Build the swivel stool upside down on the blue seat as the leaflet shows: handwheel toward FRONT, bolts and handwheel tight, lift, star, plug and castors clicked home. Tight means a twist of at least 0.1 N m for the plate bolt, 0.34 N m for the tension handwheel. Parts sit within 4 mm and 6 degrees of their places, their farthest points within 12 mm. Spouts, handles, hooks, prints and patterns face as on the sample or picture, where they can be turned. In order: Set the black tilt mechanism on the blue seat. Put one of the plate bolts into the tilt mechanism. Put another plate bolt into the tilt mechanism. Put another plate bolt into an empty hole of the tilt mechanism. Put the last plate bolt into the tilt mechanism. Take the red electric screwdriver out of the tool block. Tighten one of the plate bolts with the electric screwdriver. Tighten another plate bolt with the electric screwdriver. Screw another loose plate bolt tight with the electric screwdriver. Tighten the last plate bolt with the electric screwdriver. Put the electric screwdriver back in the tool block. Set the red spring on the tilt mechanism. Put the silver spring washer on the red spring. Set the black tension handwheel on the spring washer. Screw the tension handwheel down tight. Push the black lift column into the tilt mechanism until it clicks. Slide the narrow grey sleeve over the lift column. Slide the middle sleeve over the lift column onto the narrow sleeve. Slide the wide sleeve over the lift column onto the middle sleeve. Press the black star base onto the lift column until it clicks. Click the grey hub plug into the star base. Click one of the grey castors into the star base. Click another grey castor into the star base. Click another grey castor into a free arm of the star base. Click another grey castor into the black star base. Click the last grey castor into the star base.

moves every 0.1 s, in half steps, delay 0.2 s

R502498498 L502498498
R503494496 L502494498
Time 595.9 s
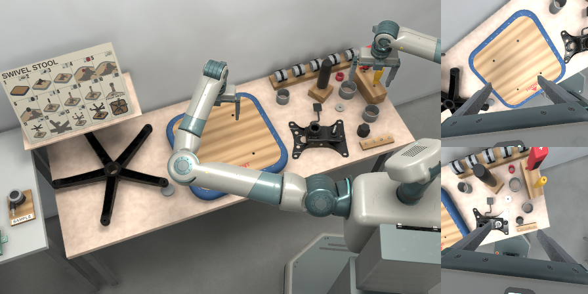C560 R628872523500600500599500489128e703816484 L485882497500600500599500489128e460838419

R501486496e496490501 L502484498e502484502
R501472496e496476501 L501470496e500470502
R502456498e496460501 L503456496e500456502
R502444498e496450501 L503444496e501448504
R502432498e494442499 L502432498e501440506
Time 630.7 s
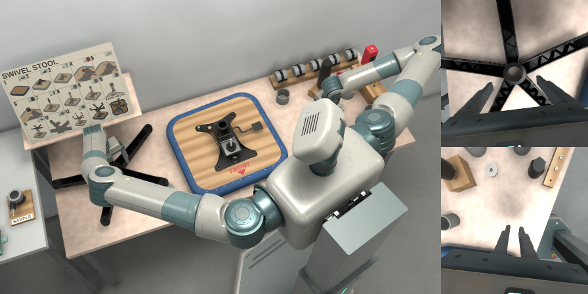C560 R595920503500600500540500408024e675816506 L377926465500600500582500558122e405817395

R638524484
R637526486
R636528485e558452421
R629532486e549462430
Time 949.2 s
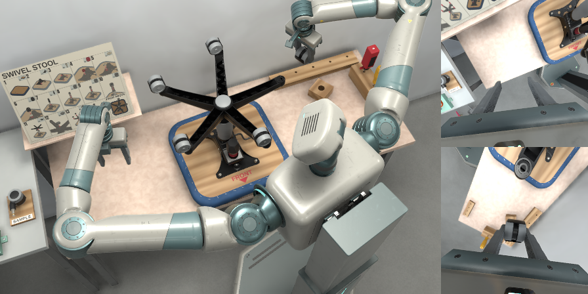C560 R564850539516598515434500575049e636774525 L401847431500600500600500507075e400782346

R417454415498536502500e400450506
R423472420498534502500e405458502
R437492432498526502500e419468500
R453504449498520502500e435450487
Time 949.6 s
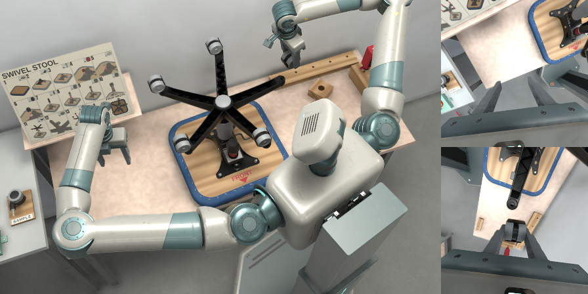C560 R550840524518598510452500588049e620765526 L401847431500600500600500507075e400782346

R474510470e456452483
R490508486500506502500e476466486
hold
hold
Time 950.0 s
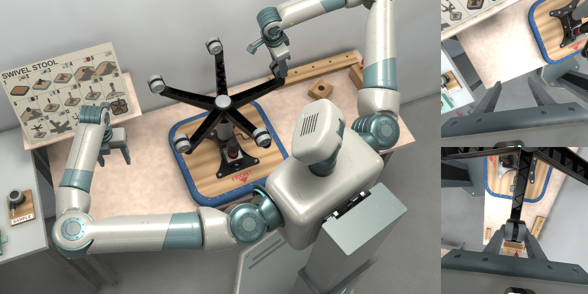C560 R541841516519598507462501593049e611757524 L401847431500600500600500507075e400782346

hold
hold
hold
hold
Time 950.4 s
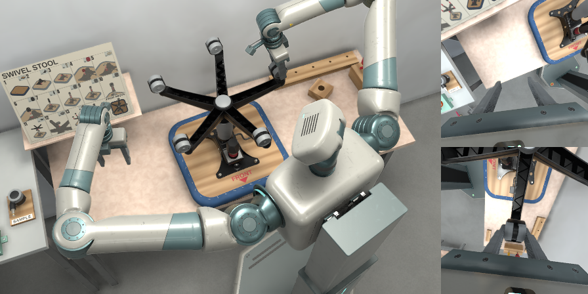C560 R541841516519598507463500593049e611757523 L401847431500600500600500507075e400782346

hold
hold
R506500499
hold
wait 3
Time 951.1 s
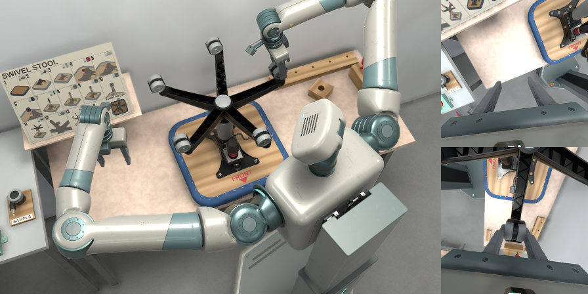C560 R542842516519598507463500593049e612757523 L401847431500600500600500507075e400782346

hold
R504500501
R504502501
R504506501e494498499
R502514500e490494499
R502522498e486490496
R502528498e484490496
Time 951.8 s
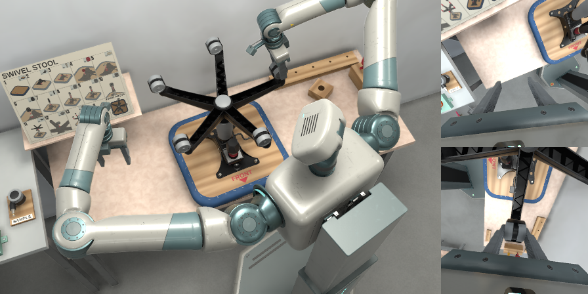C560 R542843516519598507463500593049e611756523 L401847431500600500600500507075e400782346

R506536499e482490495
R506536499e478490497
R506534499e478490497
R506530499e480494497
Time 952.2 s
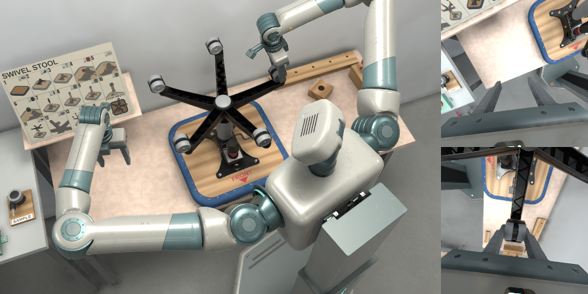C560 R541848516518598507463500593048e609754522 L401847431500600500600500507075e400782346

R506536499e486500500
Re489510505
hold
hold
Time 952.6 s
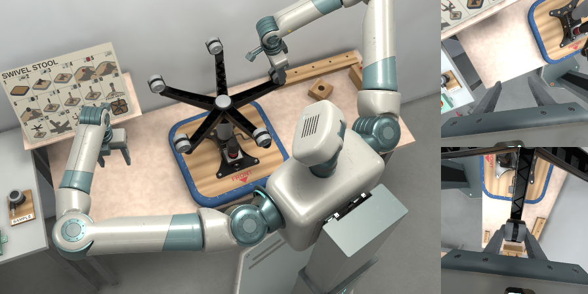C560 R541848516519598509463499593048e607750521 L401847431500600500600500507075e400781346

hold
hold
R508524501
R508516499
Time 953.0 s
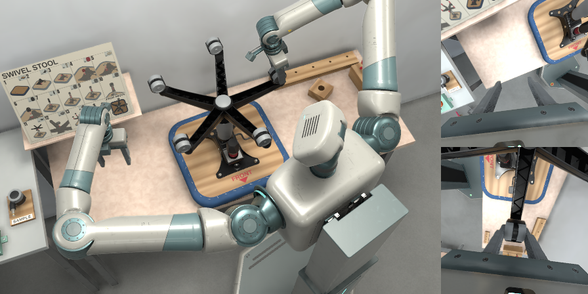C560 R541848516518598508463499593048e607751521 L401847431500600500600500507075e400782346

R508504499
R508496499498500500500
R506494499
hold
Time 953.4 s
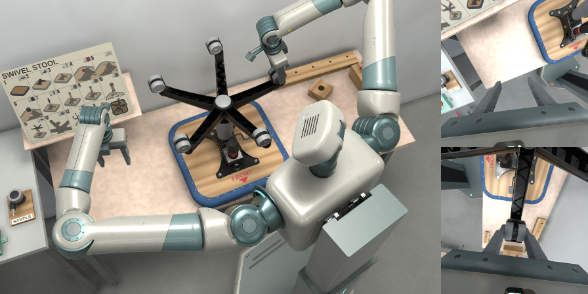C560 R541848516518598508463499593048e608750520 L401847431500600500600500507075e400782346

hold
hold
hold
R508496501498500500516
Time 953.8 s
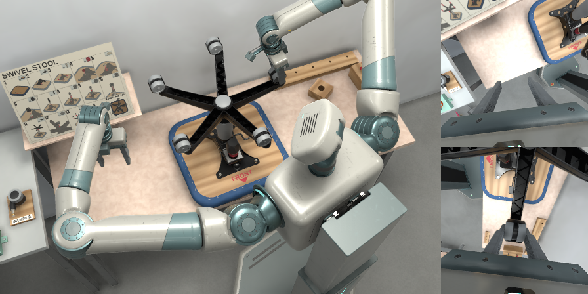C560 R541848516519598508463499593048e608750520 L401847431500600500600500507075e400782346

R508498501
R506494499
R502486498
R500470498
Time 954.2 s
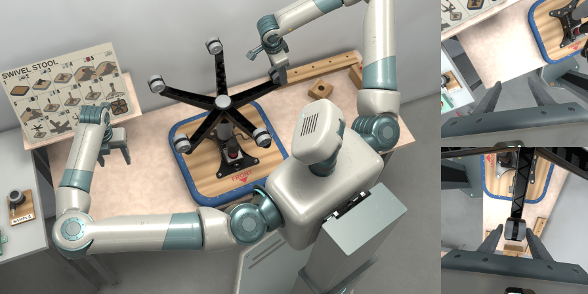C560 R542848516519598507463500593064e608750520 L402847431500600500600500507075e400782346

R500454498
R502440498
R506432499
R514428502500498500500
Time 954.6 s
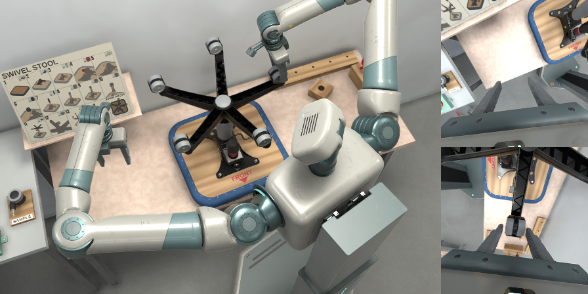C560 R542841516519598507463500593064e610748519 L401847431500600500600500507075e400782346

R525430508500496500500
R548434515500490500500
R568440522500486500500e571492482
R579446526500484500500
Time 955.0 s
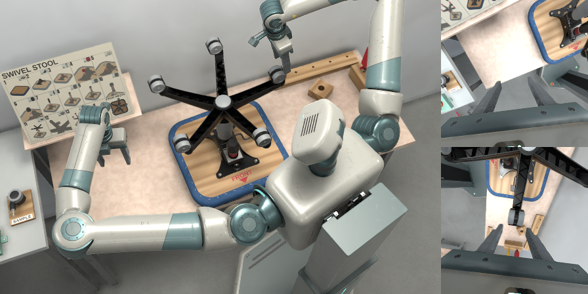C560 R545829517518598508461500592064e616744516 L401847431500600500600500507075e400782346

R579454526500484500500
R564466519500488498500
R545478513500492498500
R523486505
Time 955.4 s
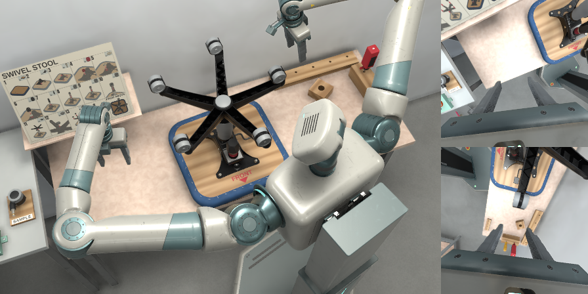C560 R559820522517598509452500588064e631745513 L402847431500600500600500507075e400782346

R512494502
hold
hold
hold
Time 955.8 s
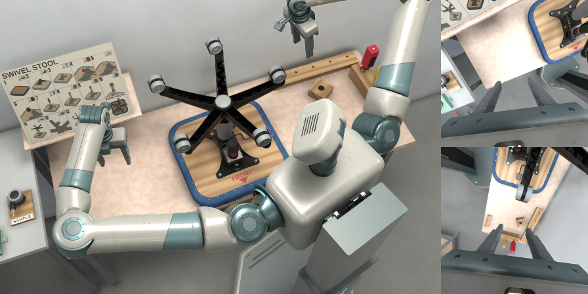C560 R561819523518598510451500587064e634745512 L401847431500600500600500507075e400782346

hold
hold
hold
hold
